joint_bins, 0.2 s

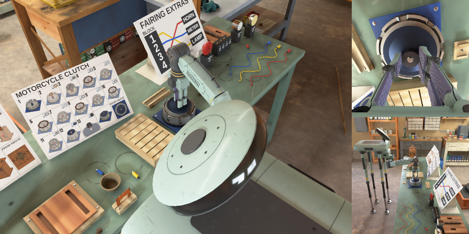R joints 87 105 -78 73 101 -106 -89, 608 -445 923, 0 0 -100, -98 21 0, 31. Torso joints 547. Base. Camera -53 291 1837, 47 -51 -72, -74 -67 -1

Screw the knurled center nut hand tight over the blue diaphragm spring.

128 128 128 128 128 128 128 46 128 128 128 128
